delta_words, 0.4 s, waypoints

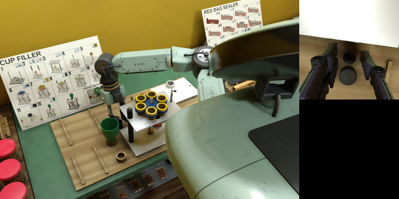R -112 808 769, 17 96 -22, -80 0 -60, 37. Base. Camera 864, 1 67 74, 100 -2 0

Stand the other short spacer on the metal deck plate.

R down 1 tipaway 0 close 36
